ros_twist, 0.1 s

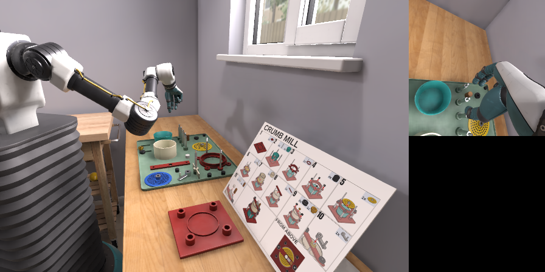R 483 -412 210, 0 0 -100, 100 4 0, 51, tips 15 13 124, 24 77 125, 6 81 125, -10 40 66, -22 39 60. Base. Camera -582 -830 490, 91 20 -36, 22 -98 1

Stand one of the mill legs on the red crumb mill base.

twist: {linear: {x: 0.033, y: -0.006, z: -0.028}, angular: {x: 0.00, y: 0.00, z: 0.00}}
gripper: {position: 0.034}
thumb: {thumb_x: 0.000, thumb_y: 0.026, thumb_z: 0.000}
index: {index_x: 0.000, index_y: 0.024, index_z: -0.001}
middle: {middle_x: 0.000, middle_y: -0.033, middle_z: 0.000}
ring: {ring_x: 0.000, ring_y: 0.000, ring_z: 0.000}
little: {little_x: 0.000, little_y: 0.000, little_z: 0.000}
cmd_vel: {linear: {x: 0.000, y: 0.000}, angular: {z: 0.00}}
